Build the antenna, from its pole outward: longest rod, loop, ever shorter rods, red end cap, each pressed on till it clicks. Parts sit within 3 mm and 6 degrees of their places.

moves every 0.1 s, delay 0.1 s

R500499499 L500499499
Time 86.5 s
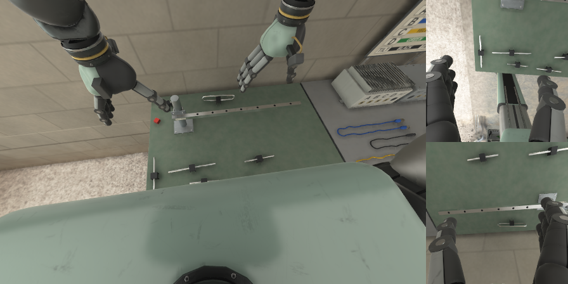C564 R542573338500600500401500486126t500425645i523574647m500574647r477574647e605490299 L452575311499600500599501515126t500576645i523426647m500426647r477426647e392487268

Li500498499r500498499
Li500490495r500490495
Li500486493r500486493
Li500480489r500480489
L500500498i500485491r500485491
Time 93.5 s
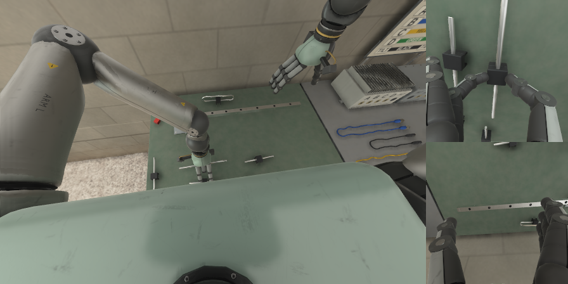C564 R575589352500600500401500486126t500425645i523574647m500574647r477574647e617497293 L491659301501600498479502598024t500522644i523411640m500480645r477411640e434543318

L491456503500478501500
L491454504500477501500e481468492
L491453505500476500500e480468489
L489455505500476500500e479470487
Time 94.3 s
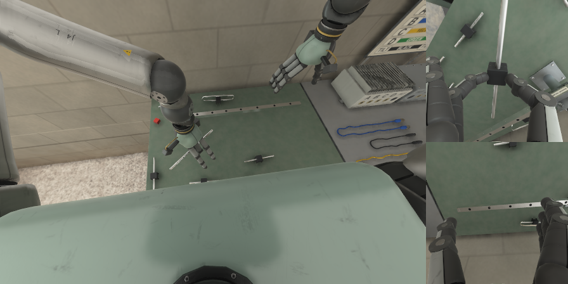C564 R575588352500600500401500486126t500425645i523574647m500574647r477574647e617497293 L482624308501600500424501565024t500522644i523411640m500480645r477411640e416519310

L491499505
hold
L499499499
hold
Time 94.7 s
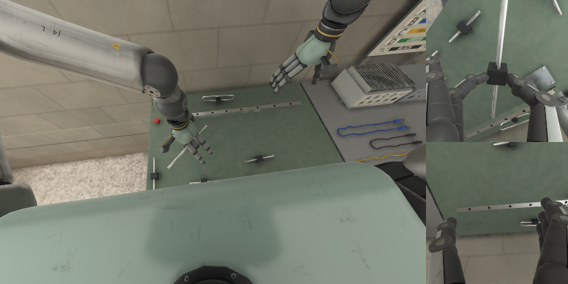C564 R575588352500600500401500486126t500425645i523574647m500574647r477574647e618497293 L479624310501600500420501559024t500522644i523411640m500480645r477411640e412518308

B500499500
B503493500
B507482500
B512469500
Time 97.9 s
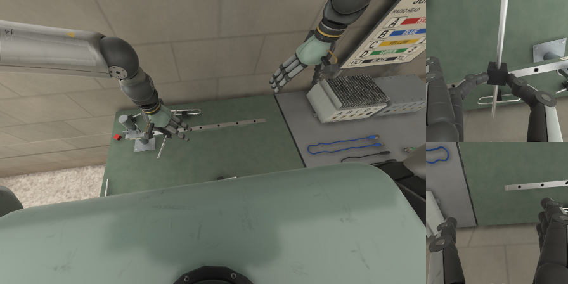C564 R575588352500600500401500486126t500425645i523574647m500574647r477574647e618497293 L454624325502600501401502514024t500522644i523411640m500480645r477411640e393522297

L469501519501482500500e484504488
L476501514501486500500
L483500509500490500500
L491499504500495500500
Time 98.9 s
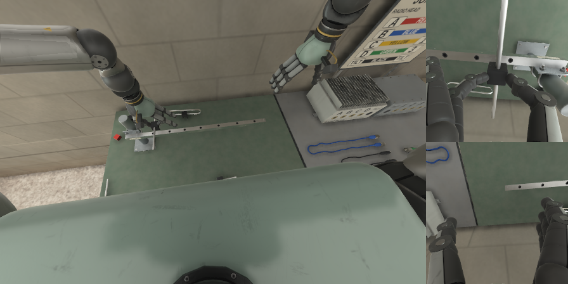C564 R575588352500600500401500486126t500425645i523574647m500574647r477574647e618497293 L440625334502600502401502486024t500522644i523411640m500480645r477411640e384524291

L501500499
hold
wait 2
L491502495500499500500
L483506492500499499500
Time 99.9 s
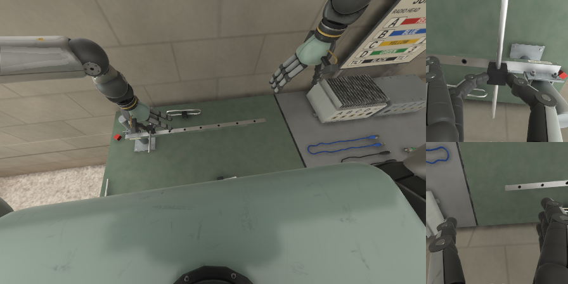C564 R575588352500600500401500486126t500425645i523574647m500574647r477574647e618497293 L434629332503600502401503485024t500522644i523411640m500480645r477411640e380527287

L500510499i500501500m500552462r500501500
L500509499
L500508499
L500506499i500504502r500504502
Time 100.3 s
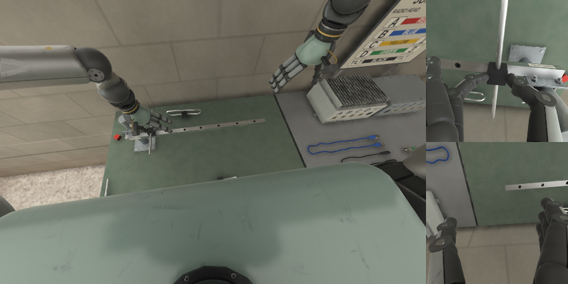C564 R575588352500600500401500486126t500425645i523574647m500574647r477574647e618497293 L434634331503600502401503485024t500522644i523412641m500480645r477412641e379530287

L500503499i500506503r500506503
hold
Li500505503r500505503
Li500505502r500505502
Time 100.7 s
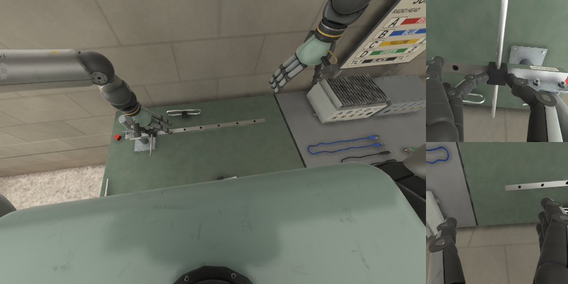C564 R575588352500600500401500486126t500425645i523574647m500574647r477574647e618497293 L434636331503600502401503485024t500522644i523417643m500480645r477417643e380531288

L500500499
L499504499
L499508499
L500509499e503503504
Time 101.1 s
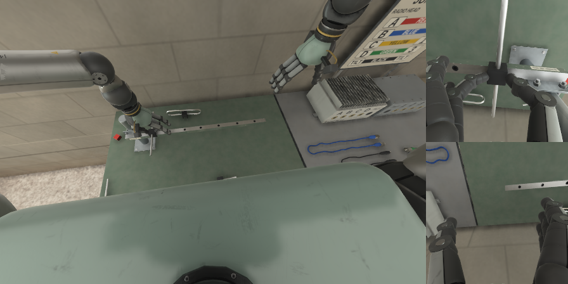C564 R575588352500600500401500486126t500425645i523574647m500574647r477574647e618497293 L434637331503600502401503485024t500522644i523422645m500480645r477422645e380531288

L500512499500499500500e504503505
L500514499
L500515499
hold
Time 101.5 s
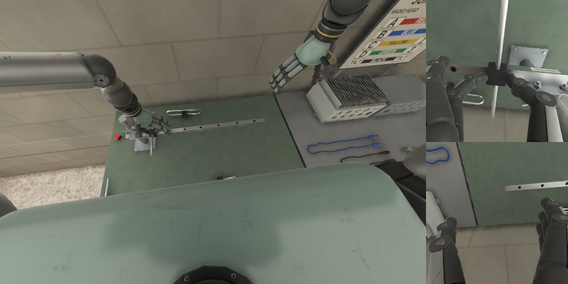C564 R575588352500600500401500486126t500425645i523574647m500574647r477574647e618497294 L433637333502600503401503485024t500521643i523422645m500479645r477422645e380531290

L500513499
L500509499
L500504499
L500500499
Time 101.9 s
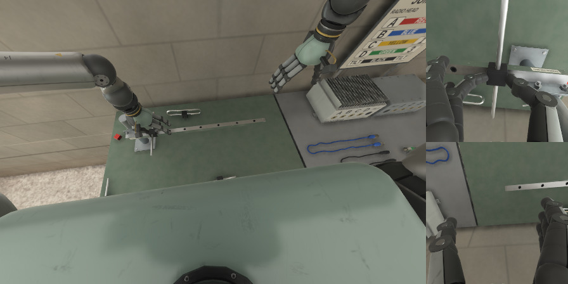C564 R575588353500600500401500486126t500425645i523574647m500574647r477574647e617497294 L433637333502600503401503485024t500521643i523422645m500479645r477422645e380531290

L500496499
L500496499
hold
hold
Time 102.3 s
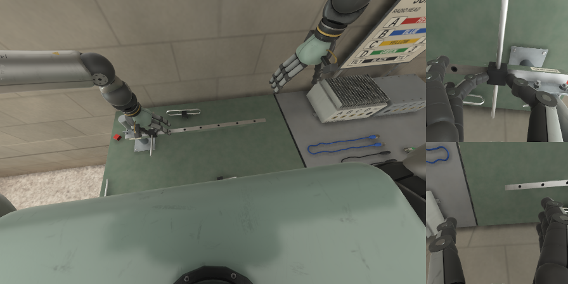C564 R575588352500600500401500486126t500425645i523574647m500574647r477574647e618497293 L434637331503600502401503485024t500522643i523422645m500480645r477422645e380530288

hold
L500498499t500471486m500543474
L500499499t500489496m500517494
Lt500501500m500500501
hold
R500500499 Lm500500499
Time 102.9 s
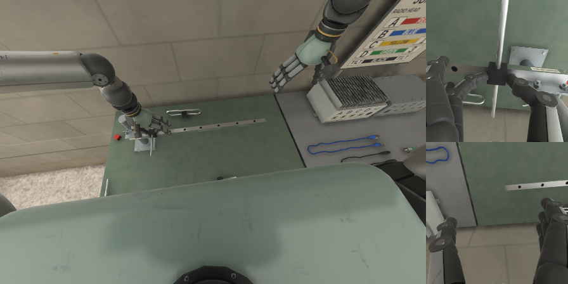C564 R575588352500600500401500486126t500425645i523574647m500574647r477574647e618497293 L434637331503600502401503485027t500523643i523422645m500478646r477422645e380531288

L499498499t500500499m500500499
L500488499t500502500m500498499
L501478500500502500500t500508500i500492496m500493500r500492496
L505477508500512500500t500512501i500486492m500489500r500486492
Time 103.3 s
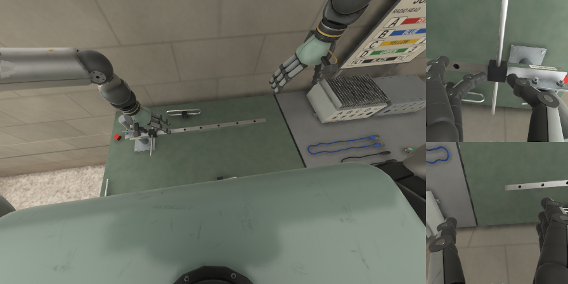C564 R575588352500600500401500486126t500425645i523574647m500574647r477574647e618497293 L434633331503600502401503485031t500525643i523422645m500476646r477422645e380530288

L511483517500522501500t500514502i500486492m500487501r500486492
L517491526500528501500t500513501i500487492m500488501r500487492e526489523
L520498531500530501500i500490493r500490493e532492527
L520503533500531501500t500505500i500491493r500491493e535497528
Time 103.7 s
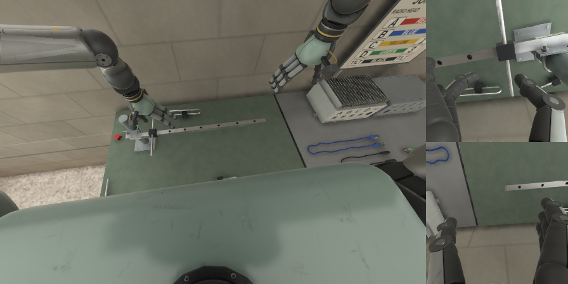C564 R575588352500600500401500486126t500425645i523574647m500574647r477574647e618497293 L439627341502600501402502519059t500539645i523405635m500462647r477405635e386525293

L519507532500531501500i500494495r500494495e534501526
L519509531501531500500e535502524
L518512530501530500500i500498498r500498498
L517515529500530500500
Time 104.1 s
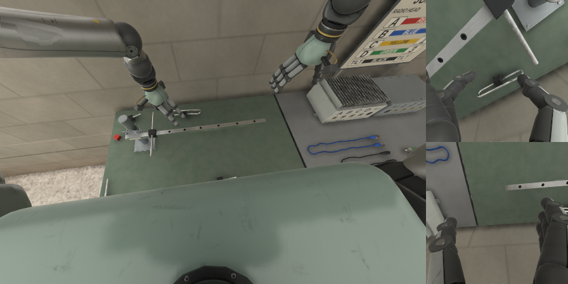C564 R575588352500600500401500486126t500425645i523574647m500574647r477574647e618497292 L447631355502600499421502561065t500542645i523398630m500460647r477398630e400524303

L517518529500531500500
L517519529501531500500e536521519
L516521527500531500500
L514519524500528499500e536524514
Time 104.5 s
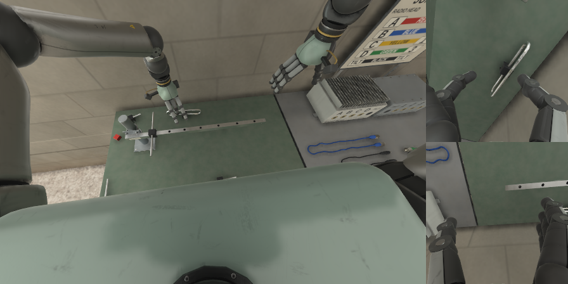C564 R575588352500600500401500486126t500425645i523574647m500574647r477574647e618497292 L455639368501600498456502590065t500542645i523398629m500460647r477398629e416529312

L513516521501525499500e531525510
L509513516501520500500e525524508
L506509511501514500500
L502504505501507500500
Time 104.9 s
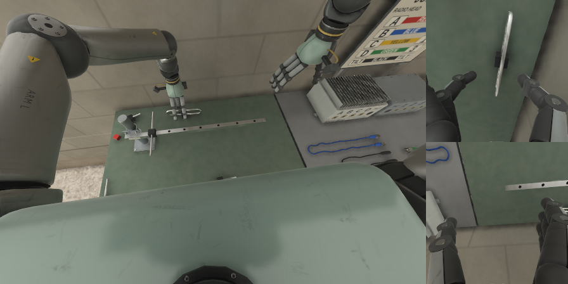C564 R575588351500600500401500486126t500425645i523574647m500574647r477574647e618498292 L460646377500600497489503599065t500542645i523398629m500460647r477398629e429539317

L500502500
hold
L499499498500500500500
hold
hold
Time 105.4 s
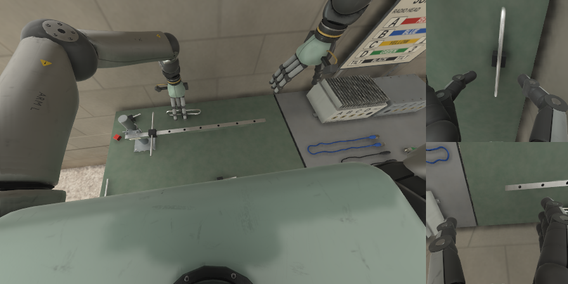C564 R575588351500600500401500486126t500425645i523574647m500574647r477574647e618497292 L461647378500600497493503600065t500542645i523398629m500460647r477398629e432541317

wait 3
L498499498
hold
hold
L499499498
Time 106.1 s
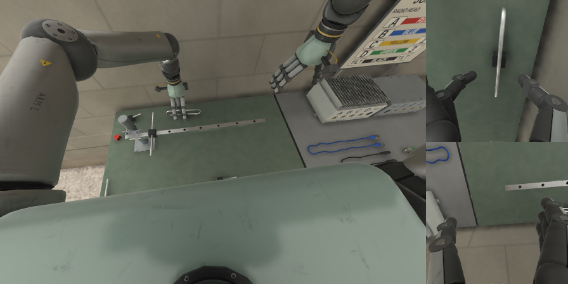C564 R575588352500600500401500486126t500425645i523574647m500574647r477574647e618497292 L461647378500600497493503600065t500542645i523398629m500460647r477398629e432541317

hold
L499509499t500496500m500503500
L498527499t500495500m500505500e508528502
L499539499500499499500t500495500e511537502
L499539499t500495500m500505500e513535500
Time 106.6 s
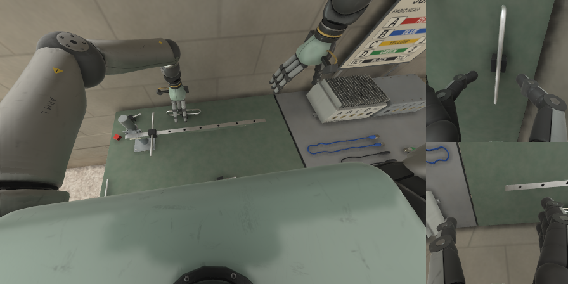C564 R575588352500600500401500486126t500425645i523574647m500574647r477574647e618497293 L460655378500600497493503600059t500539645i523398629m500463647r477398629e433545318

L498527499t500495500m500505500
L499513498t500490499i500502502m500516497r500502502
Lt500499500i500499500m500501500r500499500
Lt500499500m500498500
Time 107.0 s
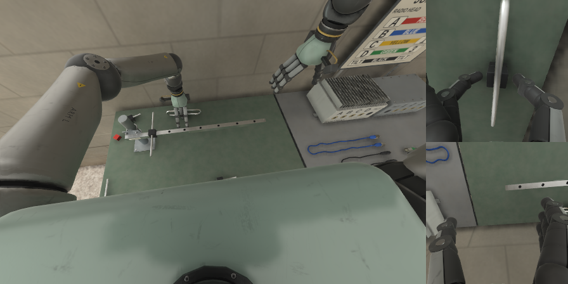C564 R575588351500600500401500486126t500425645i523574647m500574647r477574647e618497292 L461665378501600497492503600042t500532645i523398630m500473646r477398630e436555317

Lt500502500
hold
hold
Lt500497500m500503500
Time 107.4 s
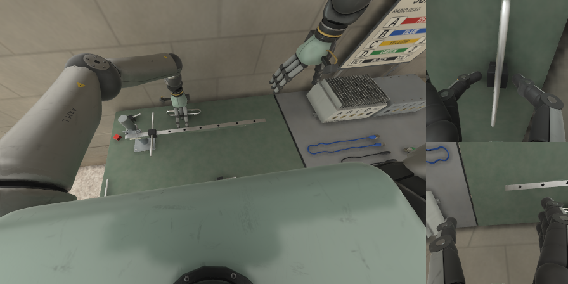C564 R575588352500600500401500486126t500425645i523574647m500574647r477574647e618497292 L460665378501600497492503600048t500534645i523397629m500468646r477397629e436555318

Lt500493500m500507500
Lt500490500m500510500
Lt500489500m500512500
Lt500496500i500501501m500506499r500501501
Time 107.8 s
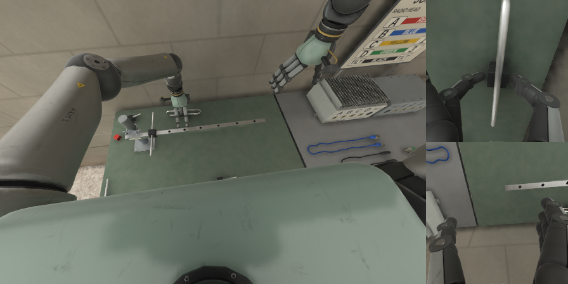C564 R575588352500600500401500486126t500425645i523574647m500574647r477574647e618497292 L461665378501600497492503600034t500527645i523397629m500475646r477397629e436555318

Lt500484495i500504503m500524491r500504503
Lt500471486i500506505m500542475r500506505
Lt500462478i500506505m500551462r500506505
Li500506505r500506505
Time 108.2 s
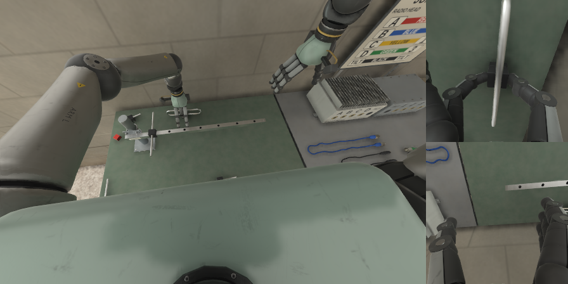C564 R575588352500600500401500486126t500425645i523574647m500574647r477574647e618497292 L460665378501600497492503600025t500523644i523401632m500480645r477401632e436555318

Lt500462478i500506505m500552461r500506505
Li500507505r500507505
Lt500463479i500507505r500507505
L499499498
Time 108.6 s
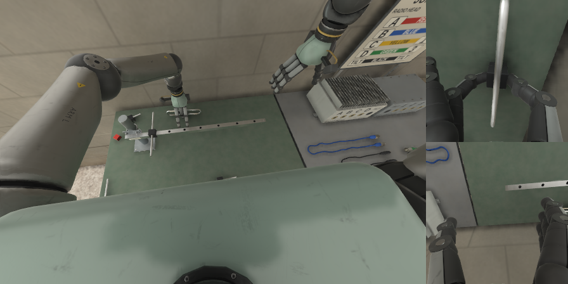C564 R575588351500600500401500486126t500425645i523574647m500574647r477574647e618497292 L461665378501600497492503600024t500522643i523408638m500480645r477408638e436555318

L499494498i500505503r500505503
L499484498500498500500
L498473498501493500500
L495463498501485500500i500502501r500502501
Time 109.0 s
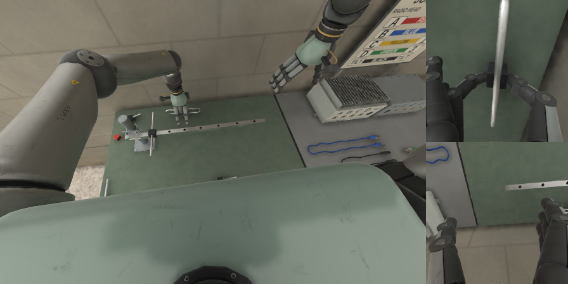C564 R575588351500600500401500486126t500425645i523574647m500574647r477574647e618497292 L460661378501600497490503599024t500522643i523414642m500480645r477414642e435553317

L491457498500478500500i500503501r500503501
L490454499500475500500
L490454499500474500500i500503501r500503501
L489454499500474500500i500504502r500504502
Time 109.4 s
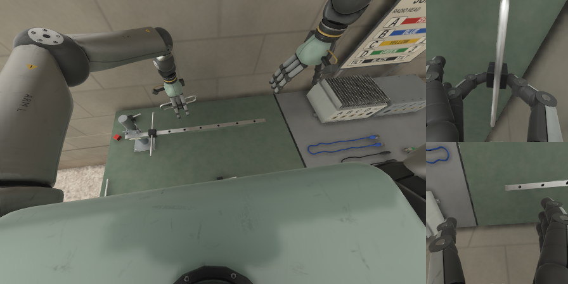C564 R575588351500600500401500486126t500425645i523574647m500574647r477574647e618497292 L457642378501600499458501591024t500522643i523418643m500480645r477418643e426544317

L487457499499476499500e489477495
L483463499499478499500e492476495
L481474499500481500500e493484496
L481487499500486500500e494493497
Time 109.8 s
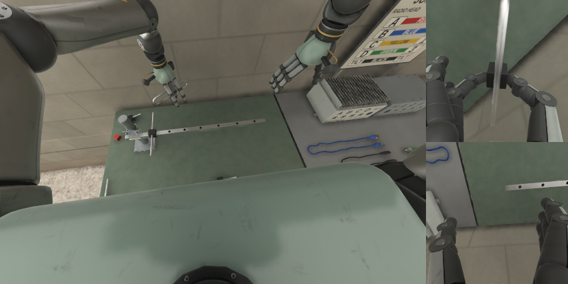C564 R575588352500600500401500486126t500425645i523574647m500574647r477574647e618497292 L451625379502600500429502570024t500522643i523421645m500480645r477421645e419533314

L485496499499492500500e497497498
L492499499
L498499499500499500500
hold
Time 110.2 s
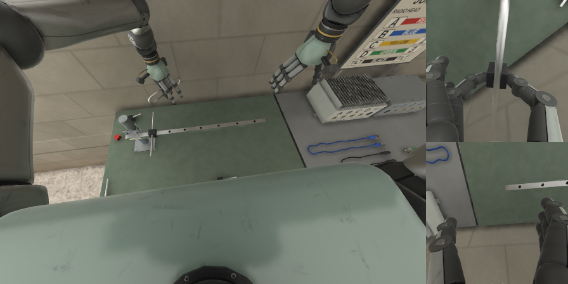C564 R575588352500600500401500486126t500425645i523574647m500574647r477574647e618497292 L446624379502600499422502562024t500522643i523421645m500480645r477421645e417531313

hold
B498498500
B492492500
B483484500
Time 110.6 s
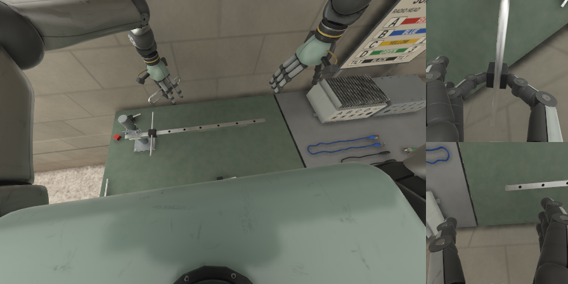C564 R575588351500600500401500486126t500425645i523574647m500574647r477574647e618497292 L447624379503600499422502562024t500522643i523421645m500480645r477421645e417531312

B474476500
B467469500
B461463500
B456459500
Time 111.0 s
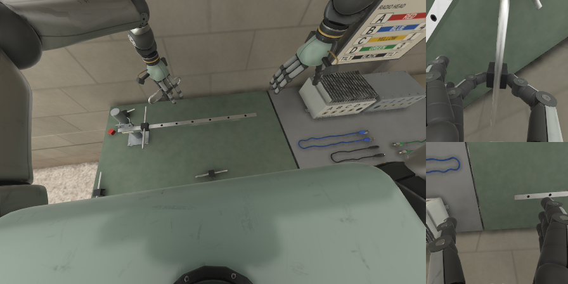C564 R575588351500600500401500486126t500425645i523574647m500574647r477574647e617497293 L447624378503600499422502562024t500522643i523421645m500480645r477421645e415530313

B454457500
B453456500
B454457500
B456459501
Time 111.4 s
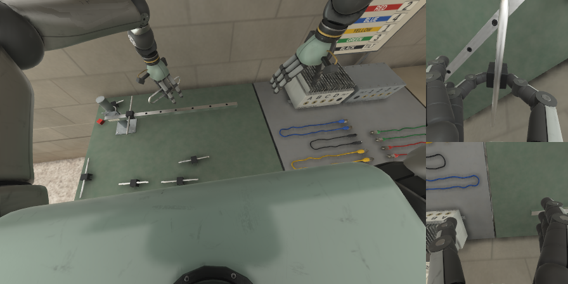C564 R575588351500600500401500486126t500425645i523574647m500574647r477574647e615497294 L446624379502600499422502562024t500522643i523421645m500480645r477421645e414531315

B460463501
B466469500
B474476500
B482483500
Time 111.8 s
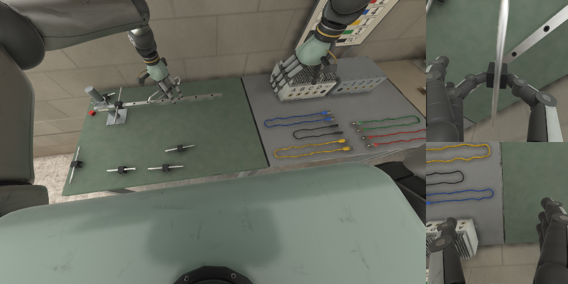C564 R574588352499600500401500486126t500425645i523574647m500574647r477574647e615497295 L446623379502600500422502562024t500522643i523421645m500480645r477421645e414531315

B490491500
hold
hold
hold
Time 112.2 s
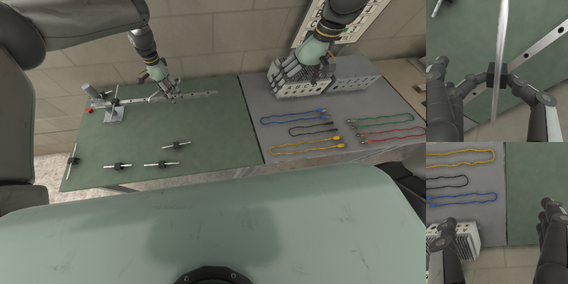C564 R574588352500600500401500486126t500425645i523574647m500574647r477574647e617497293 L446624379502600499422502562024t500522643i523421645m500480645r477421645e416531313

hold
hold
hold
hold
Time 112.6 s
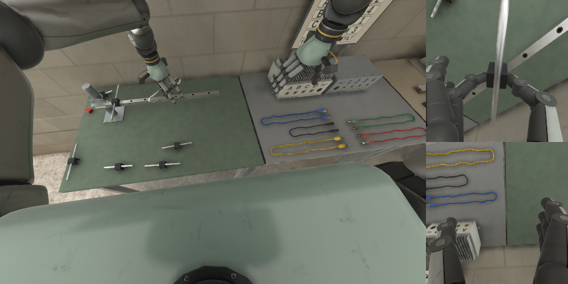C564 R575588351500600500401500486126t500425645i523574647m500574647r477574647e618497292 L447624379502600499422502562024t500522643i523421645m500480645r477421645e416531313

hold
hold
L487499499500494500500
L475498500500487500500
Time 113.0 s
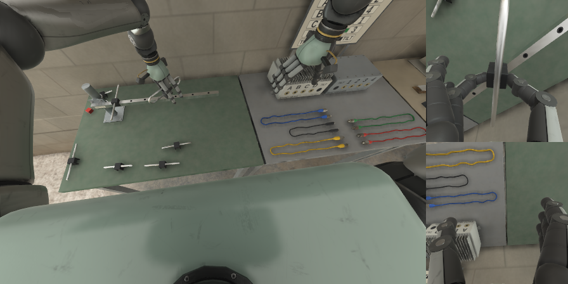C564 R575588352500600500401500486126t500425645i523574647m500574647r477574647e618497292 L446624379502600499421502561024t500522643i523421645m500480645r477421645e417531312

L463498501500480499500
L455499502500475499500e484503494
L448500502500472499500e484500493
L448501503500471499500
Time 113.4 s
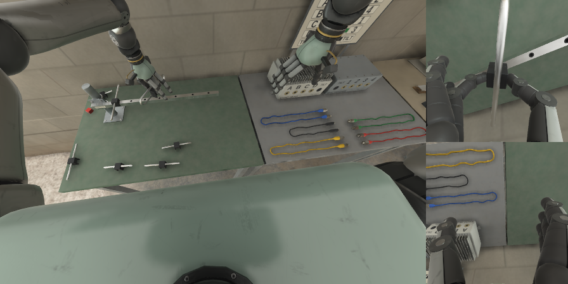C564 R575588351500600500401500486126t500425645i523574647m500574647r477574647e618497292 L429624380503600500406503533024t500522643i523421645m500480645r477421645e410532310

L450501503500473499500
L457501502500476499500
L466501500500481499500
L476501499500487500500
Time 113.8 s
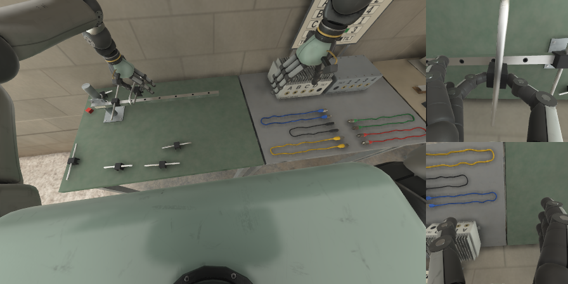C564 R575588352500600500401500486126t500425645i523574647m500574647r477574647e618497292 L409625382505600502400505495024t500522643i523421645m500480645r477421645e404534307

L487499499500493501500
hold
L501499498
hold
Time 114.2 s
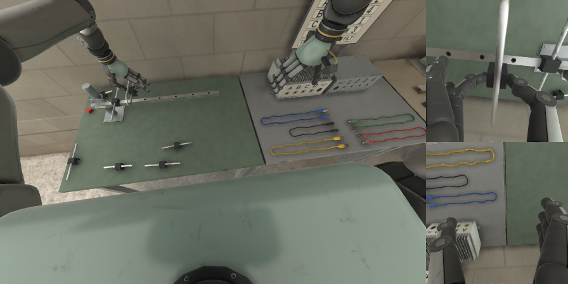C564 R575588351500600500401500486126t500425645i523574647m500574647r477574647e618497292 L404625382504600502401504485024t500522643i523421645m500480645r477421645e403536307

hold
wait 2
L501499498
hold
hold
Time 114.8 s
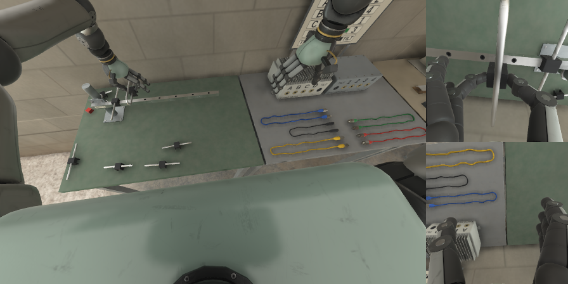C564 R575588351500600500401500486126t500425645i523574647m500574647r477574647e618497292 L405625382504600502401504486024t500522643i523421645m500480645r477421645e403536307

hold
L490502493
L480506490501500499500
L479510489
